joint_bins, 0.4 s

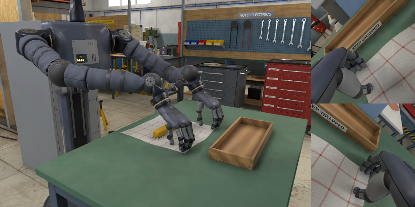R joints 73 0 -79 48 -133 55 -139, 709 47 875, 1 1 -100, 97 24 1, 41, tips 15 19 124, 21 75 126, 4 74 125, -13 75 122, -28 78 109. L joints 47 36 -44 87 30 -74 42, 652 263 875, 1 0 -100, -99 -16 -1, 40, tips 15 -20 124, 21 -74 125, 4 -75 125, -12 -76 122, -28 -77 110. Torso joints 691. Base. Camera 1229 -480 1227, -74 61 -28, 63 77 0

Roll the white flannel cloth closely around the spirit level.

128 130 128 133 127 129 130 97 128 131 128 128 126 128 128 127 128 128 123 128 128 122 128 127 129 128 131 128 127 129 93 128 124 127 128 131 127 128 129 128 128 133 128 128 133 128 128 128 128 128
